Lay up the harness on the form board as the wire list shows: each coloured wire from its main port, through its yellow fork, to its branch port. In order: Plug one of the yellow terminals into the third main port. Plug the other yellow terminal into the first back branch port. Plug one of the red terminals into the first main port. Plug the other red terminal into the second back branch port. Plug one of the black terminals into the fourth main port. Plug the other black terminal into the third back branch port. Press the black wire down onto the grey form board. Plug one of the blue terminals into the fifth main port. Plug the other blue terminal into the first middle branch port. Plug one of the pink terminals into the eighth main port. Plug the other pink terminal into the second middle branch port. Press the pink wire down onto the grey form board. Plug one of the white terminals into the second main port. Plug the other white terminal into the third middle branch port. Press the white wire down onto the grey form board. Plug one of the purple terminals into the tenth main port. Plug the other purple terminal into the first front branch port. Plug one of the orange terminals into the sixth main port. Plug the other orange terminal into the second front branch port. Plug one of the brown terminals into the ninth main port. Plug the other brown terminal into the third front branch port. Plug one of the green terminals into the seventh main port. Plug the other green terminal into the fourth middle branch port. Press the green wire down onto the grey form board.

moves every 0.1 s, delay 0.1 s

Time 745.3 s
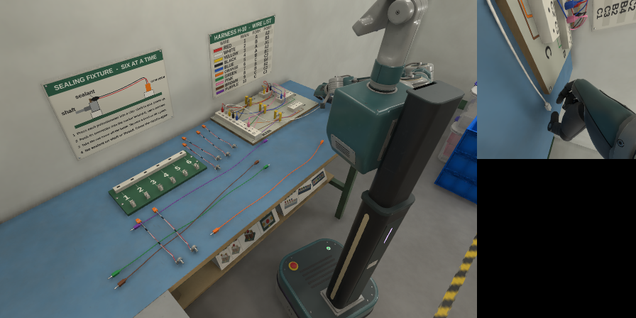C541 R618701594551573545432502574009t518530606i518564607m506544574r490540566l479539559e682635526

R499513498
R500508499
hold
Ri499500501
hold
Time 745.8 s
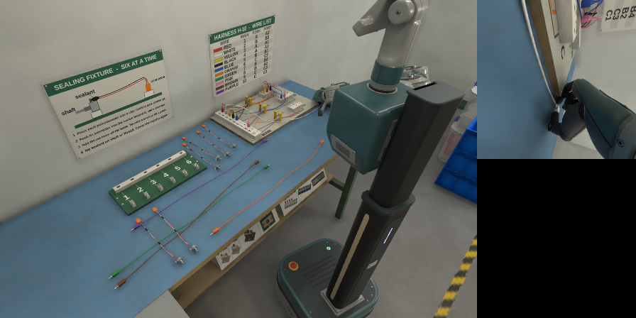C541 R618704594553571547432501574009t517530606i518563607m506544574r490540566l479539559e680637526

hold
Rt500505500i500495500
R500501499500500499500
hold
Ri501495500
Ri501495500
Rt501501500i501495500
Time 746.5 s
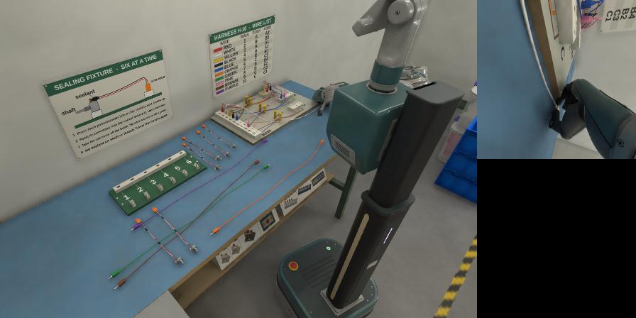C541 R618704594553570548432501573002t517535606i518560608m506544574r490540566l479539559e680637526

Rt501502500i501494499
Rt500503500
Rt500503498i501495497
Rt501511493i502488492m500500497r500501498l500500498
Rt503519487i504481486r500500497l501500497
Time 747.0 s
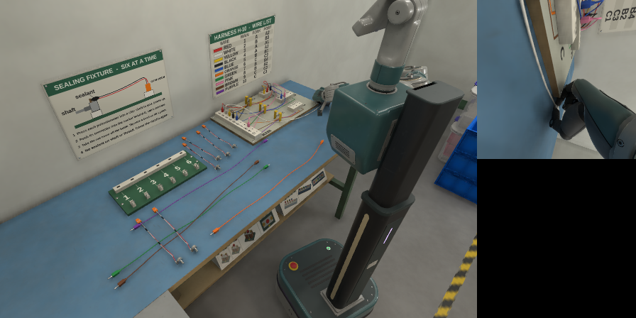C541 R618704594553570547432501574000t517536606i518557608m506544573r490540565l479539559e680637526

R499496496t503521486i505480485m500500497
R494486493i505479485m500500497r500500497l501501497
R488474491500501500500t503520487i505480486m500500497r500500497
R485467489500502501500t502516491i503483490m500500497l500500498
R483461488499504504500t502511493i503487492m500500497r500500497l500500498
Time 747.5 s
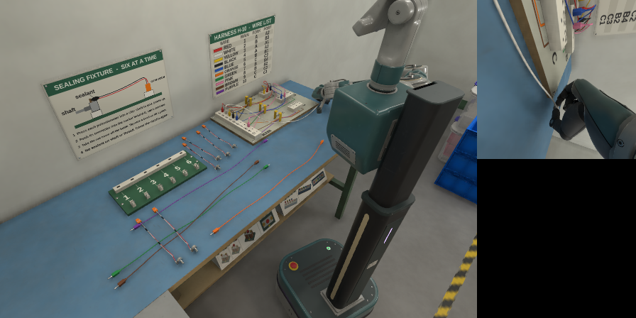C541 R614696591553571547433501574000t518536606i519557608m506544568r491540560l479540555e679635527

R483453487498507507500t501510494i502489493m500500497l500500498e495485506
R482444486497511510500t501511494i502488493m500500497r499501497l500501498e492482508
R481439485496514512500m500500497l500501498e487481510
R480437484496514512500t502514492i503486491
R479436484496514513500t502516490i502485489m500501498r500501499l500501499
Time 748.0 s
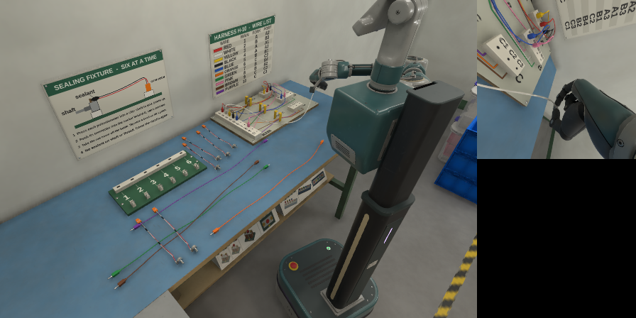C541 R604669584547581534448495585000t517536606i520556608m507544564r490541557l478541552e675627531

R480437484496515513500t503518489i503483488
R479438484495515514500t503520487i503481486r500502499
R478439482495516514500t504522485i505479484e472478512
R476440481495517514500e470476512
R474441479495517515500
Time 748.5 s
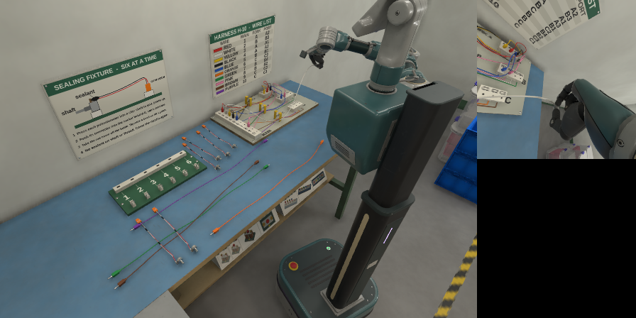C541 R593639576533593517475492596000t517536606i519556608m506545563r490543556l478541551e663617537

R472443477495518516500e474452504
R471447475494519517500e479439498
R470446474494520518500e480434492
R468451472494520519500e480442488
R468453473494521519500t503519487i504481486e480444484
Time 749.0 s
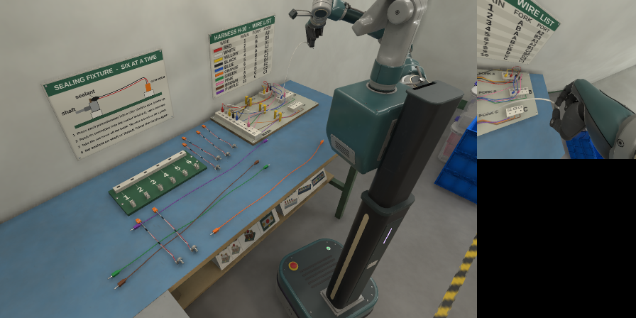C541 R577612564506600501510498600000t517537606i519556608m506545562r490543556l478542551e650590536

R472459475494521519500t504521486i505480485e485452482
R478465478494521519500e491461482
R491478484494520519500e505473485
R505492491494520519500t503519487i504481486e521485488
R522510501495519518500t503516490i504485489r500501499l500501499e538501494
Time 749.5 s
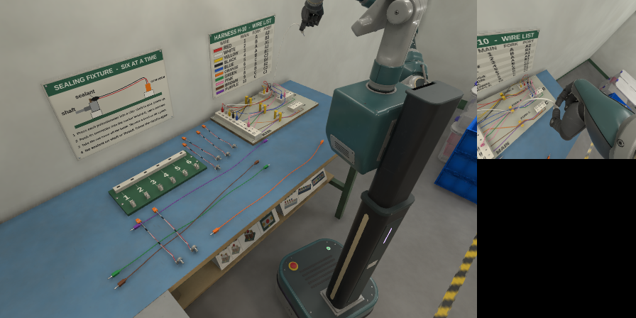C541 R568598555472596496543516589000t517537605i519556608m506545562r490543556l478541551e649572527

R537527509495517516500t502515491i503485490e550520499
R547538515496514513500t502513493i503487492e557533501
R549543518496512511500t502511494i502489493e557539498
R544539515497510510500e550535493
R536533512498509508500t502514492i502486491
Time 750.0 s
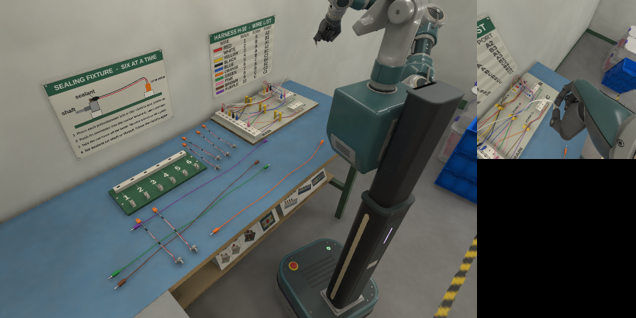C541 R589615562450587500557533575000t517536606i524555608m506545562r490543555l478542550e675586526

R525522507499506505500t503517489i498485489
R511510503t503513492i497488492m500500499
R502502500t503510495i500491494
hold
Rm500500501
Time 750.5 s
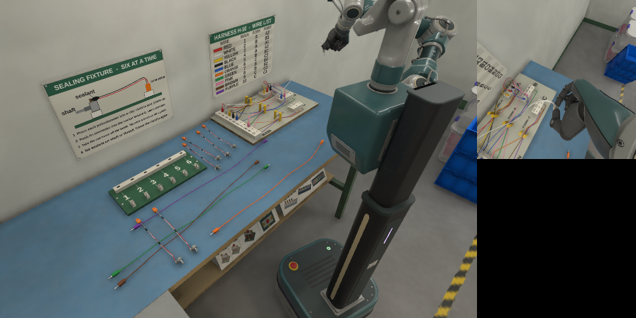C541 R595621564446584502560537571000t517536606i518556608m507545562r490543555l478542550e682591524

hold
hold
hold
hold
hold
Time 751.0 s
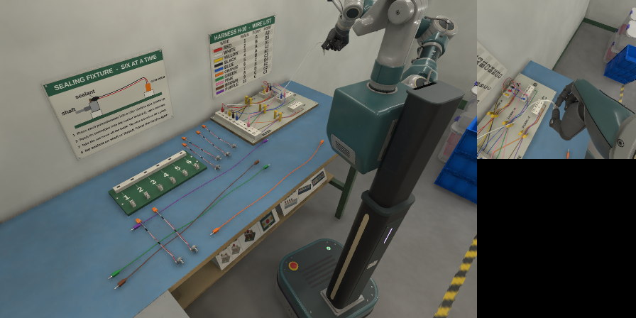C541 R595621564446584502560536571000t518536606i519556608m507545563r490543555l478542550e682591523

hold
hold
hold
hold
hold
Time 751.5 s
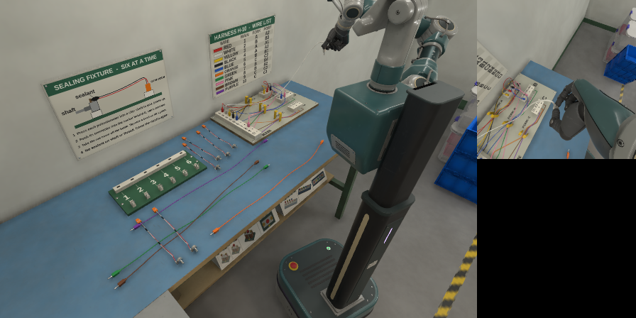C541 R595621564446584502560536571000t518536606i519556608m507545563r490543555l478542550e682591524

hold
hold
hold
hold
R500508496
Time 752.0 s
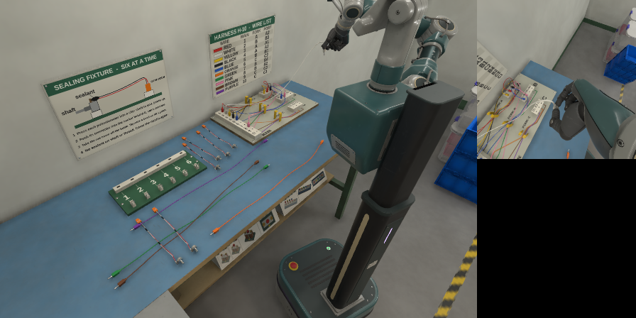C541 R595621564446584502560536571000t518536606i519556608m506545563r490543555l478542550e682591524

R500516493
R500521491
R500519491
R500512494
hold
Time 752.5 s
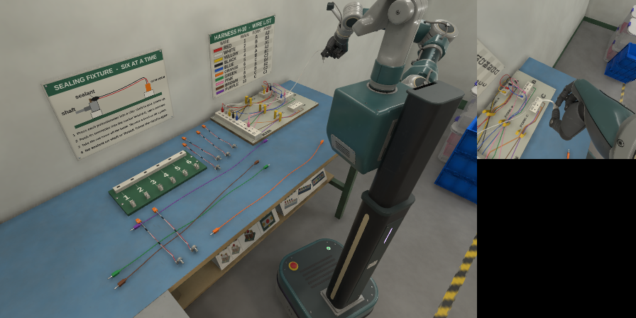C541 R595629561446584502560536571000t518536606i519556608m506545563r490543555l478542550e684595523

hold
hold
hold
hold
R500510496
R500520495
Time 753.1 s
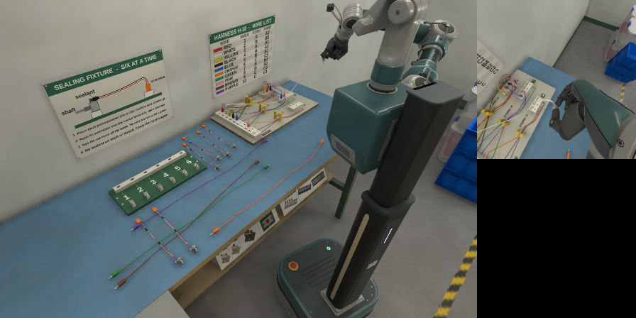C541 R595630561446584502560536571000t518536606i519556608m506545563r490543555l478542550e684595523

R500528495
R499528498
R492524506e496505504
R484516515e486500509
R476505525500500500500e477495513
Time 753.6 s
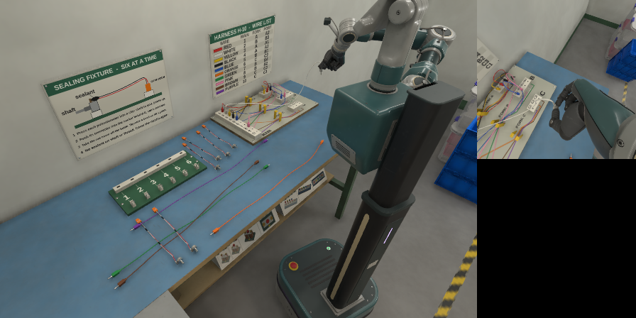C541 R593643563446584502560536571000t518536606i518556608m506545563r490543555l478542550e682598525

R473499534t501511494i502491495e471495515
R475503544t501512493i502490494e470498515
R479511552t502514491i503487492r500500501e470504515
R483519558502499501500t502516490i503485491e470510515
R485523560504498501500t503518488i504483489e472513513
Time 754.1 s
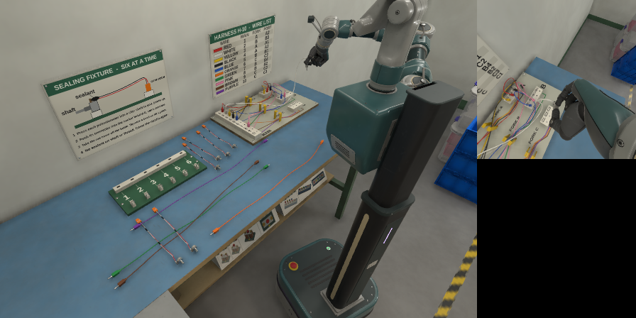C541 R581647587446584501559537572000t518536606i518557608m506545563r490543556l478542550e667598533

R486526560507494502500t503520486i504481487e474518512
R487526558511490504500t503522484i505480485e479521510
R487527557515486505500e483525508
R488529552519484506500e487527506
R490530531521483507500
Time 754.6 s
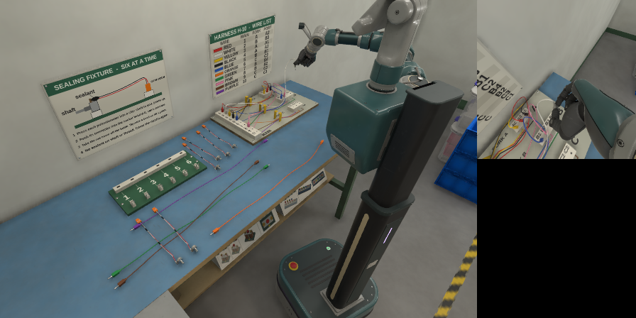C541 R575661617441580506542525587000t518536606i518557608m506545563r490543556l478542550e656609538

R494531503522482507500
R497532474520483507500
R497534457516485506500
R493534459510490504500
R491534473
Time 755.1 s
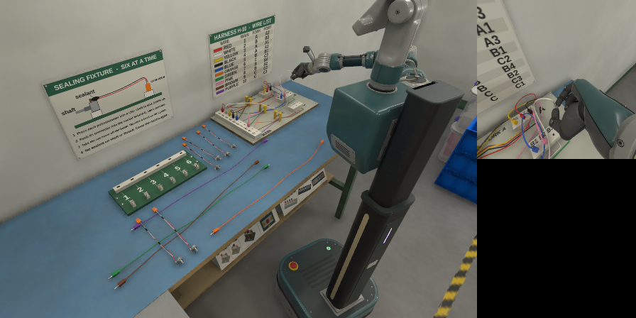C541 R572678608431572512517500599000t518536606i518557608m506545563r490543556l478542550e668623535

R490532485502499501500t502520485i504481486r500500499e496521499
R491527489t501516489i503484490m500500499
R495516493t500512492i502488493m500501498r499501498l500500499
Rt500510493i501490494m500500499r499500499
Rt500510494l501500500
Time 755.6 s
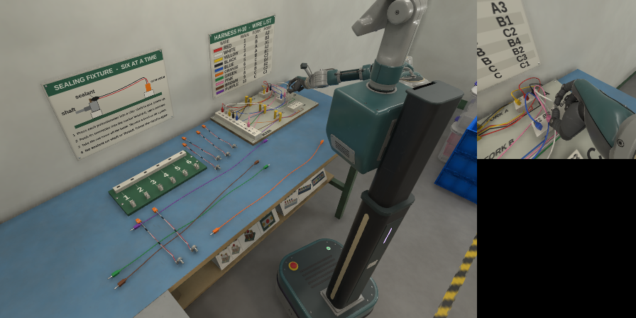C541 R569689604431571513516498599000t518537606i523556608m507546561r490544555l478543550e666630535

Rt502510494r500500501
hold
hold
R499501500
R499504501
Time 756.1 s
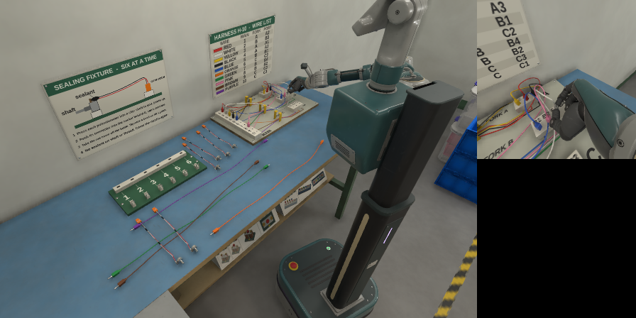C541 R569689604431571513516498599000t518536605i518557608m507545562r490544556l478542550e666630535

R499506500
R499506499
R499503499
Ri502489494m500500501l500499501
R499502498t502513493i503487492
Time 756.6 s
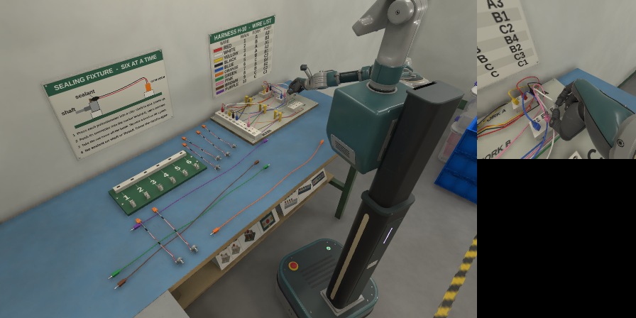C541 R569691604431571513516498599000t518536605i518557608m507545562r490544556l478542550e665631535

Rt502516491i504485490
Rt502518489i504483488
Rt502520488i504481487
Rt503522486i505479485
R500501498501501500500
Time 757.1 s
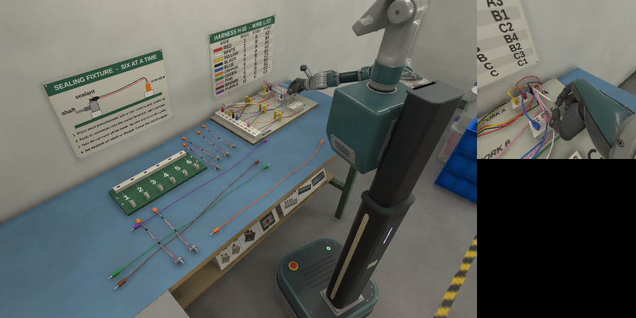C541 R569691604431571513516498599000t517537605i519557609m506545562r490544556l478542551e665632535

Ri505479484
hold
R499500498
R499500496
hold
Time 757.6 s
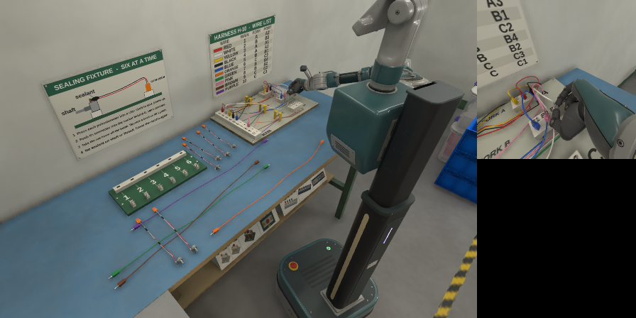C541 R569691604431571514517497599000t517537606i518557609m506545562r490544556l478542551e665632534

hold
R499500497
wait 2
R500502498499500500500
R500505500
R500507500
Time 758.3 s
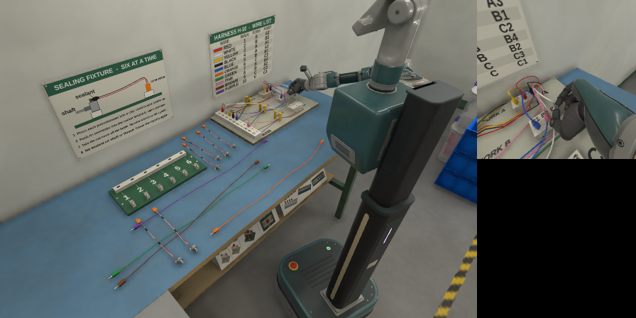C541 R569692604431571514517497599000t517537606i518557609m506545562r490544556l478542551e665632534

R500509499
R500510499
R500511498
R500509498
hold
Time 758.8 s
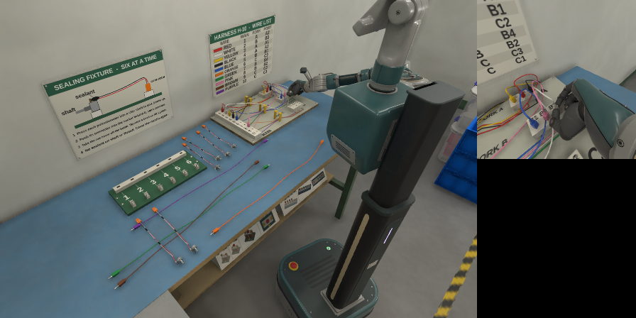C541 R569694604431571514517497599000t518537606i518557608m506545562r490544556l478542551e665634534

hold
R500503498t501511494i502488493
R500500498t499500500i500499500
Rt500499500i500501500
R500498498t500498500i500502500
R504492498t501497500i500502500
R509484498t500497500i500503500
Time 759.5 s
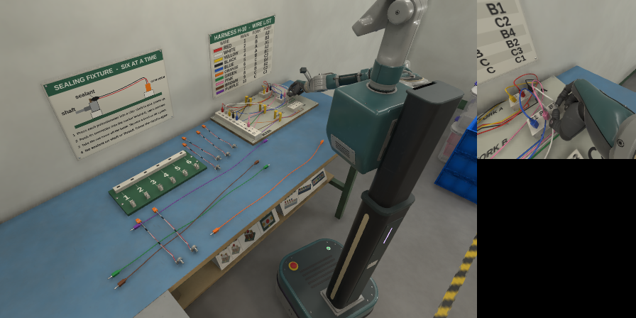C541 R569694604431571513517498599002t518535606i518559609m506545562r490544556l478542551e665633534

R512479497t500497500i499504499e513485498
R512479497m500499504r500498503l500499503e512485498
R507486497m500498507r500499503e507490499
Rt500499501m500499508r500499505l501498506
Rm500500506r500499503
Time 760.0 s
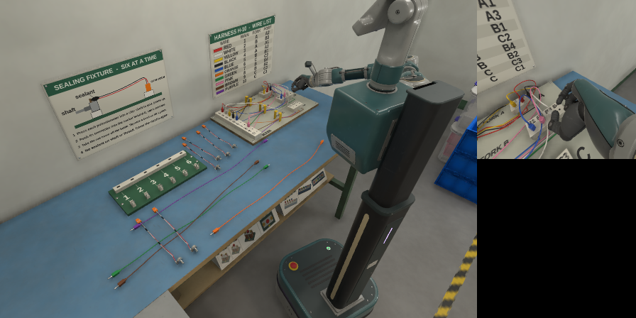C541 R574686603431571513517498599007t518532606i518563608m507543568r490542559l478541553e671628533

Rm500500505r500497504l500500503
Rm500500502r500498503l500500502
R500491498i500499500m500500502r500499503
R502478497l501499502
R500463493501498498500i500499500r500500502l501500501
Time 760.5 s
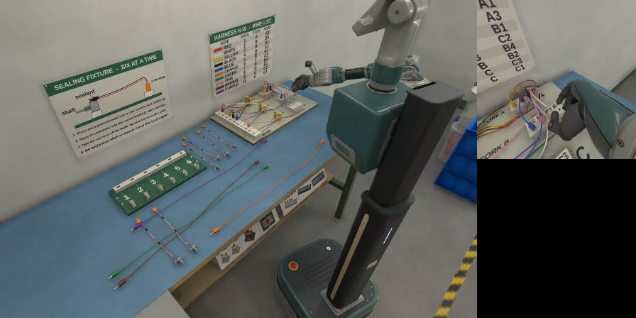C541 R574684603431571513517498599008t518531606i518563608m507543573r490540564l478539558e671626533

R495453487502494494500i500501500l501500501
R486458482504489488500e497467504
R478474478505485483500
R473491476506482480500t499499500
R471499475506481479500i500499500
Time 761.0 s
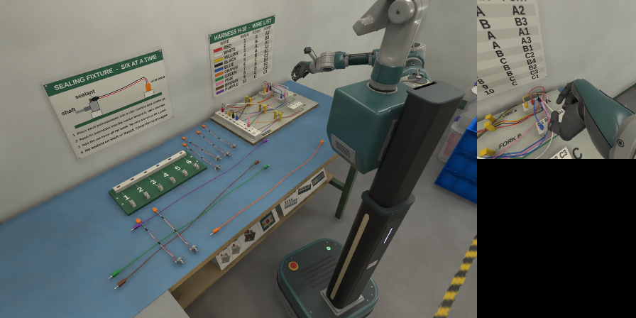C541 R568667596443582507499492600008t518531607i518564608m507543574r490540566l479539559e668613535

R472501476506481479500
R472500475506482479500e466480508
R471500475506482480500e465478506
R471500475506481480500
R471501476506481479500
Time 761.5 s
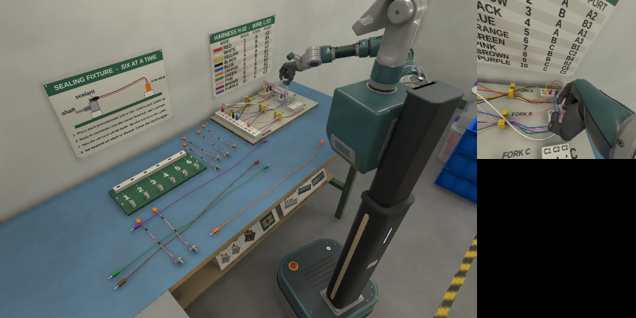C541 R555668584474597501464489592008t517530606i518563608m507543574r490540566l479539559e652603539

R471501476506482479500
R472508475506483480500
R474518476506483482500
R480529482504487486500e464504499
R490534490502493493500
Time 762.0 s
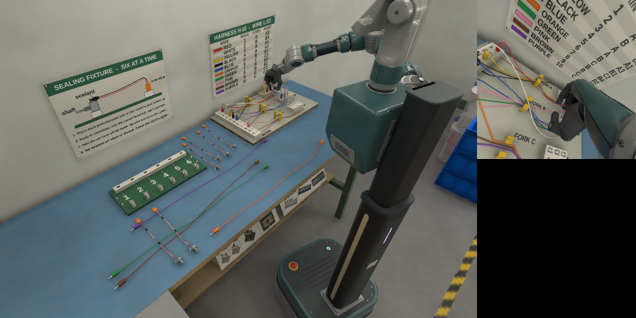C541 R542673573507599507435499576008t517530606i518563608m507543574r490540566l479539559e631599539

R497528497
R501515499500500500500
hold
hold
hold
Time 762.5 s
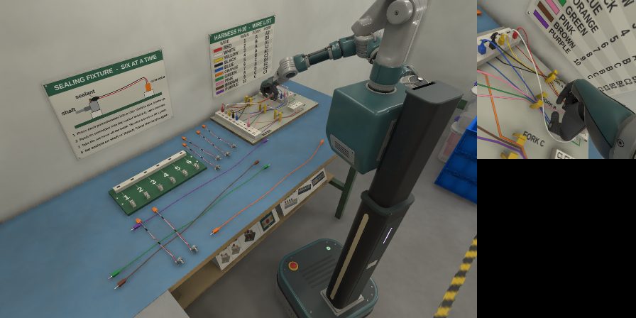C541 R541683572511599508432501573008t517530606i518563608m507543574r490540566l479539559e629603539

hold
R500507498
R500515498
R500521497
R500521498
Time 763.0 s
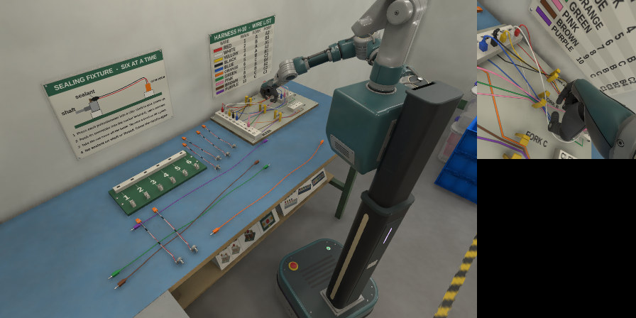C541 R541688572511599508432501573008t517530606i518563608m507543574r490540566l479539559e628606540

R500520497e495512501
R500518498t500503500i500497500e495508500
R500512498t500505500i500495500
R500505498501501500500i500495500
Ri501495500
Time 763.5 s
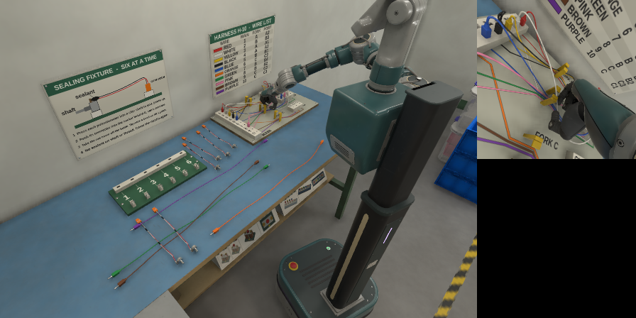C541 R541695571511599509433501574003t517534607i518559608m507543574r490540566l479539559e627610540

Rt500502500i501495500
Ri501495500
Rt500502500i500494500
Rt500503500i500495499
Ri501495498
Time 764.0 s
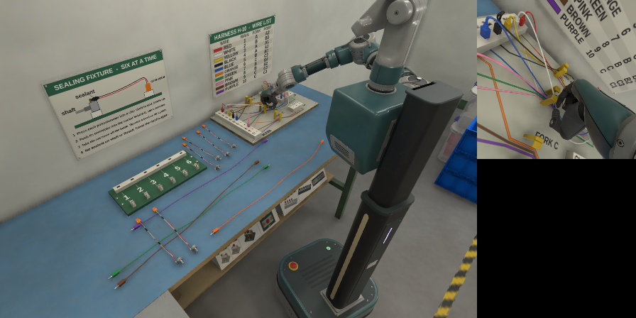C541 R541695571511599509433501574000t517536607i519552609m507543574r490540566l479539559e626610540

Rt501505499i501495498
Rt501505499
Rt500506499i500499499
R498500501t500503498i500497498
R495500504t501505496i501494496m500500498r500501498l500500498
R492500507t501507495i502492495m500500497r500500497
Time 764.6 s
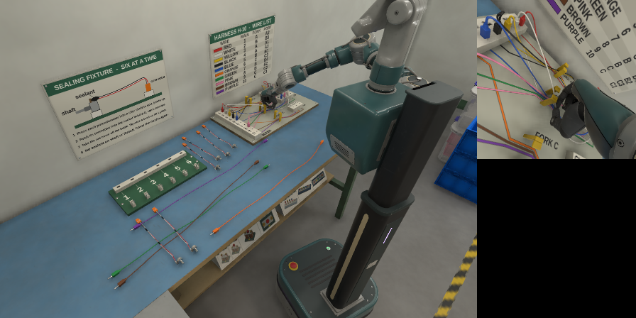C541 R541695572511599509433501574000t517539607i519552609m507544574r490540566l479539559e626610540

R491500508m500500497r500500497l501500497
R493503507m500500497r500500497
R496507503m500500497r500500497l501501497
R499510499t500505497i498495497m500500497r500500497
R502510497t500505498m500500497r500500497l500500498
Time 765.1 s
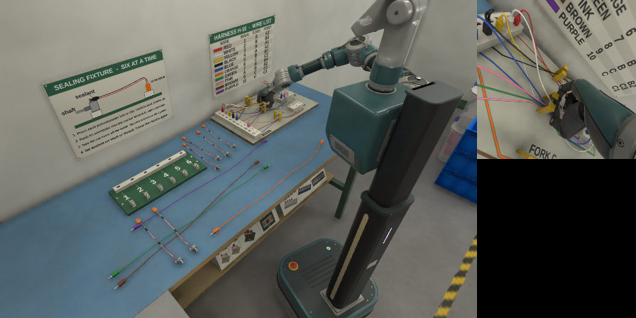C541 R538697575511599509433501574000t518538607i522551608m507544569r490540561l479540555e623613540

R503508497t500504498i499496498m500500499r500500499
R502504497499499500500t501500499i500503499m500500502r500500502l501500502
R500501498t501496500i499509500m500500505r500501505l500500502
Rt500494500i498510500m500500506l500499505
R499494499t500494500i498509500r500501503
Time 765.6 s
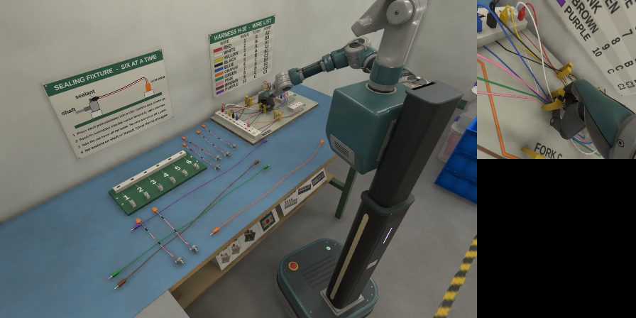C541 R539700575511599508432502574000t518536606i519556608m507543571r490540563l479540556e623614540

R499484499t500497500i499504500r500500502l500500502
R500473499i500501500r500500502l500500501e502484500
R500469499e502479499
R500468499i500499500r500500501e503481499
R500471499
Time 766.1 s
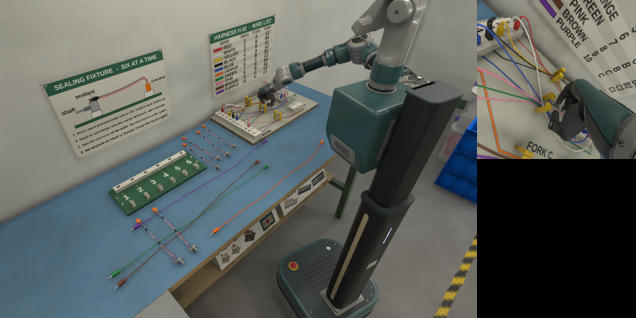C541 R538690575511599508432501573006t518532606i518562608m507544574r490541566l478539559e625606539

R500477499
R499489498500500499500
R499496499
hold
hold
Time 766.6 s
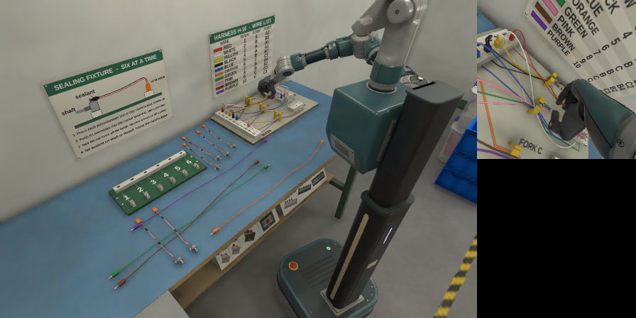C541 R538683575512599508432502574006t518532606i518562608m507544574r490541566l478539559e626603539

R502485497t500499500i500501500
R502470493500501501500t500498500i500502500
R495460482499505503500e503479496
R485464469497509506500e494481495
R472478457495514509500e482487494
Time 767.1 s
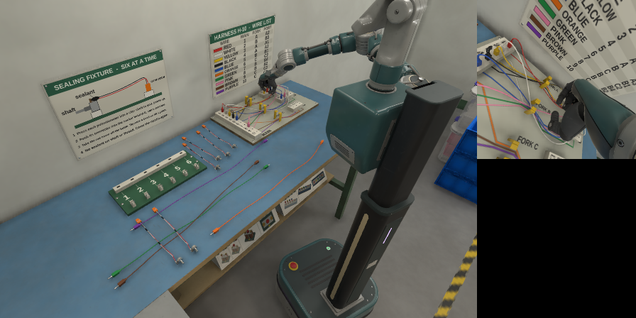C541 R538671571509599506436501576008t518531606i518563608m507544574r490541566l478539559e627596538

R465493451494518512500
R462503447494519513500
R462504447493519513500e464509493
R461503447493519513500e460509490
R462503448493519513500e458510487
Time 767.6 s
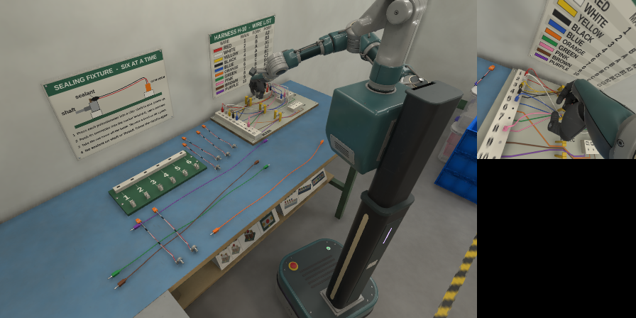C541 R519668546488599497462498593008t518530606i518563608m507544574r490541566l478539559e611597535

R466503453494517512500e462512487
R473503462495514510500e469511488
R485501478497509505500
R494500491499503502500
hold
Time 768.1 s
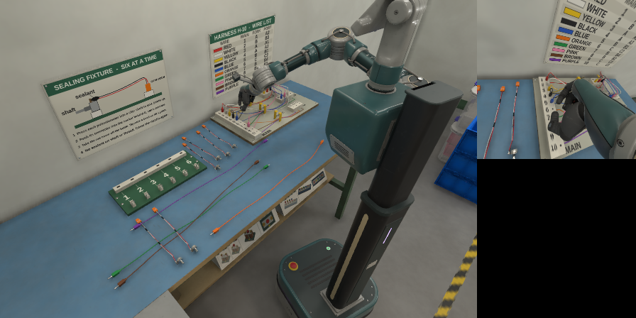C541 R504669529472596495485501599008t518530606i518563608m507544574r490541566l478539559e598601530

hold
hold
hold
B500500501
B499505507
B498514519
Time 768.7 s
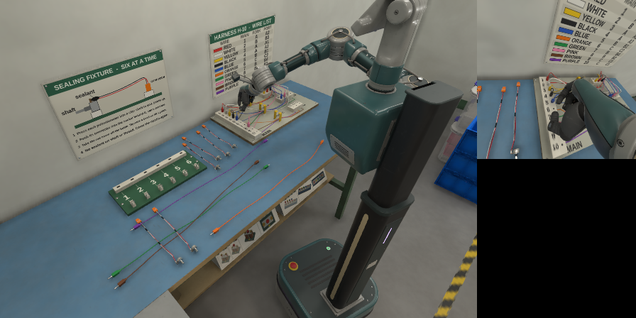C541 R504669529472596495484501599008t518530606i518563608m507544574r490541566l478539559e597601530

R499500498 B496526535
B494537549
B492546561
B491553570
B489557577
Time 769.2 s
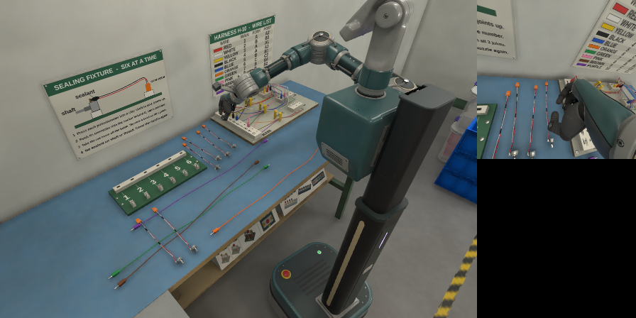C541 R476670502473596491470501595008t518530606i518563608m507544574r490541566l478539559e564601514

B488559580
B487559580
B488557577
B489553572
B491547565
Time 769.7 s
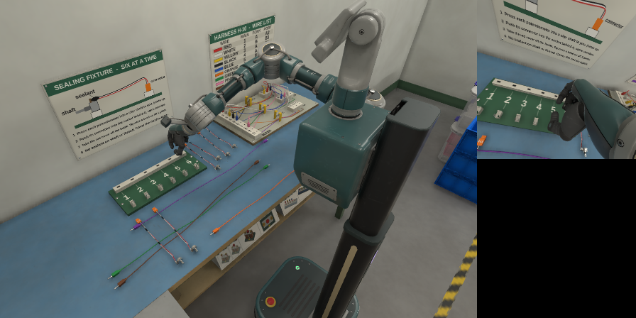C541 R438669443477596484445501583008t518530606i518563608m507544574r490541566l478539559e519601480

B493540555
B495530542
B497520527
B499509512
hold
